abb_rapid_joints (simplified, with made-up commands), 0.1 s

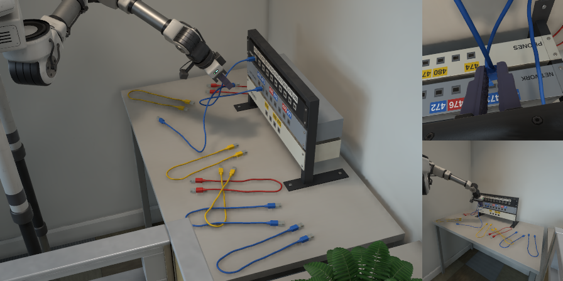R joints -60 108 108 113 116 50 107, 818 61 193, 58 4 -82, -6 100 0, 12. Torso joints 680. Base. Camera 298 -1448 1111, 23 78 -58, 95 -31 -4
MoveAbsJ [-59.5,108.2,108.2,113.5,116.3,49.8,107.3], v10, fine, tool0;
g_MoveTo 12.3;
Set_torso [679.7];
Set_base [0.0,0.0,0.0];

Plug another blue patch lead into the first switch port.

MoveAbsJ [-59.3,107.0,109.2,107.4,113.6,45.5,115.0], v300, fine, tool0;
g_MoveTo 0.0;
Set_base [0.2,0.0,0.0];
